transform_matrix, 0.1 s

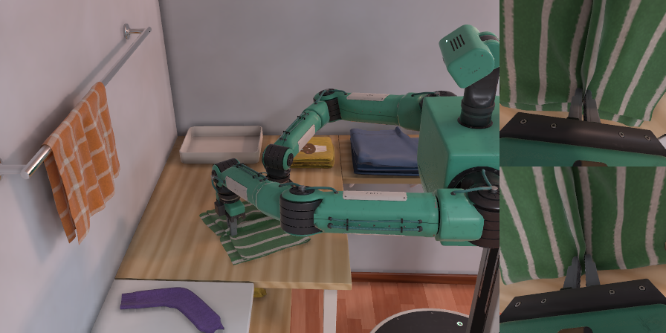R 549 -155 794, 0 1 -100, 52 -85 0, 9. L 690 -68 795, 1 0 -100, -52 85 -1, 4. Base. Camera 459 1233 1807, 11 -85 -51, -99 -9 -6
right matrix: 0.854 0.521 0.002 0.549 0.521 -0.854 0.005 -0.155 0.004 -0.004 -1.000 0.794; gripper: 0.009
left matrix: -0.854 -0.520 0.005 0.690 -0.520 0.854 -0.004 -0.068 -0.002 -0.006 -1.000 0.795; gripper: 0.004
base: 0.000 0.000 0.000

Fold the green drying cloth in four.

right matrix: 0.854 0.520 -0.001 0.549 0.520 -0.854 0.003 -0.155 0.001 -0.003 -1.000 0.793; gripper: 0.004
left matrix: -0.854 -0.520 0.003 0.690 -0.520 0.854 -0.004 -0.068 0.000 -0.005 -1.000 0.793; gripper: 0.000
